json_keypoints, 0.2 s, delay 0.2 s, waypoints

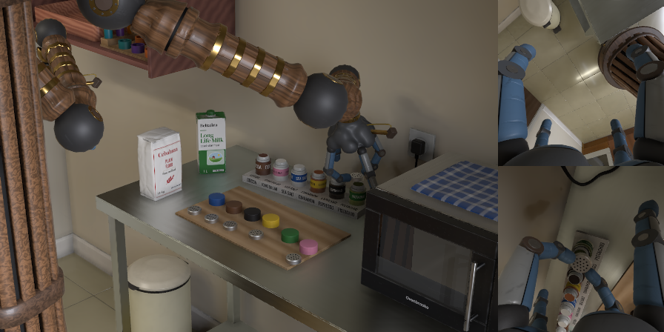R 748 -473 94, 20 -8 -98, -75 62 -21, 30, tips 0 -26 162, 127 0 172, 0 24 162, -121 0 174. L 440 271 162, 0 0 -100, 0 -100 0, 195, tips 0 110 179, 110 0 179, 0 -110 179, -110 0 179. Camera -1085 -1247 988, 79 47 -40, 52 -86 0
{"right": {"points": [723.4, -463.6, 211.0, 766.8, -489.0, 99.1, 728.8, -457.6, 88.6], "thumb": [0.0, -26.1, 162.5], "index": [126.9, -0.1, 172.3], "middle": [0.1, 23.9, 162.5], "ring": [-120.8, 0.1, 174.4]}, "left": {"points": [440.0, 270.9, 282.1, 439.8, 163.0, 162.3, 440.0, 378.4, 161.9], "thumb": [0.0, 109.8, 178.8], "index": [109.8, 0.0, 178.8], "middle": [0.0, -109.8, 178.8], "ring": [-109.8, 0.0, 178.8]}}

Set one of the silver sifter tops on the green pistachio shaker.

{"right": {"points": [728.7, -465.5, 203.2, 767.6, -486.8, 90.3, 741.0, -464.6, 82.5], "thumb": [0.0, -22.5, 159.9], "index": [131.8, -0.1, 168.8], "middle": [0.8, 20.5, 160.4], "ring": [-121.1, 0.1, 173.8]}, "left": {"points": [439.2, 271.2, 282.5, 439.9, 163.2, 162.8, 438.2, 378.6, 162.3]}}
